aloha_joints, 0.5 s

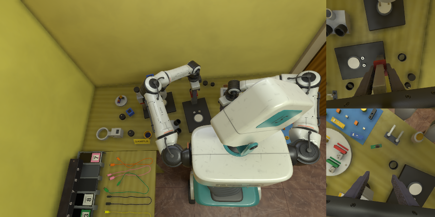R joints 95 22 -110 104 -90 71 -124, 409 -64 118, 0 0 -100, -43 90 0, 68. L joints 108 21 -127 81 -67 65 -29, 525 138 154, 0 0 -100, 98 18 0, 35. Torso joints 380. Base. Camera -135 156 1240, 45 15 -88, 2 -99 -16
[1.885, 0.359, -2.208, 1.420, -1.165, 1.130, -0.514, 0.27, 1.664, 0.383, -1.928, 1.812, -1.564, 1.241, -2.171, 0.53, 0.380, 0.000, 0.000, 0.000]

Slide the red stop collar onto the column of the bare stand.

[1.861, 0.355, -2.216, 1.415, -1.180, 1.109, -0.509, 0.38, 1.664, 0.383, -1.928, 1.811, -1.563, 1.241, -2.172, 0.53, 0.380, 0.000, 0.000, 0.000]
